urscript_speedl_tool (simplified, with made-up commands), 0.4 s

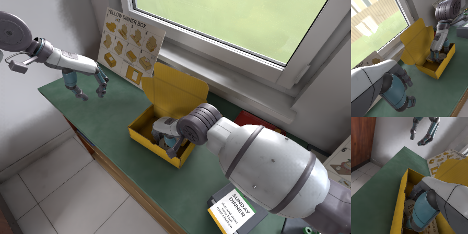R -7 548 330, 1 100 0, -66 1 75, 46, tips 22 23 153, 30 89 155, 6 91 154. L -269 403 438, 0 100 0, -85 0 -53, 30, tips 21 -33 153, 30 -83 155, 6 -83 155. Base. Camera 1347, 4 76 65, 100 -6 0

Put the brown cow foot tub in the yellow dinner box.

right: speedl(in_tool([0.000, 0.000, 0.000, 0.00, 0.00, 0.00]), a=5)
right: rq_move(151)
right: set_thumb([-0.003, -0.044, 0.007])
right: set_index([0.000, 0.030, 0.006])
right: set_middle([0.000, 0.019, 0.004])
left: speedl(in_tool([0.000, 0.000, 0.000, 0.00, 0.00, 0.00]), a=5)
left: rq_move(191)
left: set_thumb([0.000, 0.000, 0.000])
left: set_index([0.000, 0.000, 0.000])
left: set_middle([0.000, 0.000, 0.000])
set_base([0.000, 0.000, 0.000])
